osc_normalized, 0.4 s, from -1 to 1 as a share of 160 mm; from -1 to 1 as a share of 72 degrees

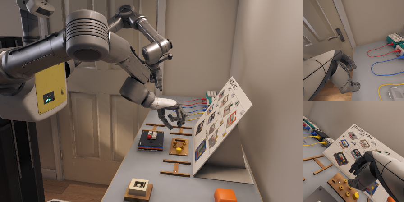R 648 4 93, 33 13 -93, 90 25 35, 19, tips 16 33 134, 25 68 135, 7 68 135, -11 44 71. L 534 363 157, 26 7 -96, 34 -94 2, 45, tips 14 -20 134, 26 -81 135, 7 -82 135, -11 -43 71. Base. Camera 708 -916 481, -16 94 -30, 98 18 2

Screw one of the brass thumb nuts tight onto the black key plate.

[0.006, 0.018, -0.116, -0.002, 0.000, 0.024, 0.63, 0.000, 0.000, 0.000, 0.000, 0.000, 0.000, 0.000, 0.000, 0.000, 0.000, 0.000, 0.000, -0.031, 0.337, 0.032, 0.065, -0.018, -0.133, 0.13, 0.000, 0.000, 0.000, 0.000, 0.000, 0.000, 0.000, 0.000, 0.000, 0.000, 0.000, 0.000, 0.000, 0.000, 0.000]
